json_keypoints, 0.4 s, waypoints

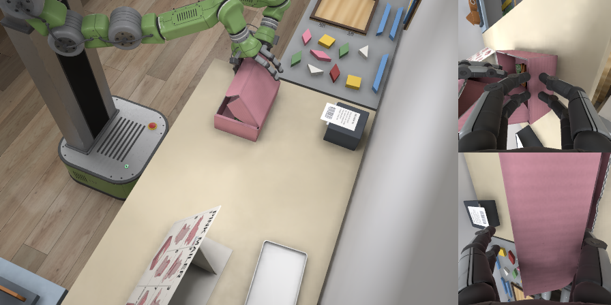R 679 53 142, 47 -1 -88, -88 2 -47, 126, tips 19 -72 147, 18 69 148, -18 67 148, -18 -72 146. L 637 130 72, 0 -80 -60, 2 60 -80, 13, tips 18 14 147, 18 -15 147, -18 -14 147, -18 14 146. Base. Camera 939 -876 1179, -19 50 -85, 92 39 2
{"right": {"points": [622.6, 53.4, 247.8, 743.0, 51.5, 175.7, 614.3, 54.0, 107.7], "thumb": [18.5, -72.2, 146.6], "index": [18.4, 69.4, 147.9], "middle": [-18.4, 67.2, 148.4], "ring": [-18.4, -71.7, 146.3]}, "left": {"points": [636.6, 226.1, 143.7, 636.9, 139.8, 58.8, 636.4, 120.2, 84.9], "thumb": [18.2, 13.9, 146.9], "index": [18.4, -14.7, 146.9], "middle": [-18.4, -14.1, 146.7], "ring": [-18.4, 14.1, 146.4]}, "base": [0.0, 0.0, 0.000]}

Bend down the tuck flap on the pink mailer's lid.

{"right": {"points": [618.6, 53.5, 248.7, 737.7, 51.5, 176.0, 611.6, 53.9, 109.3], "thumb": [18.5, -67.2, 146.6], "index": [18.4, 68.0, 146.3], "middle": [-18.4, 69.2, 147.2], "ring": [-18.4, -66.7, 146.3]}, "left": {"points": [635.3, 224.8, 131.7, 634.5, 136.4, 49.9, 634.4, 123.9, 65.8], "thumb": [18.2, 14.1, 146.9], "index": [18.4, 5.3, 138.9], "middle": [-18.4, 2.8, 140.0], "ring": [-18.4, 14.1, 146.2]}}
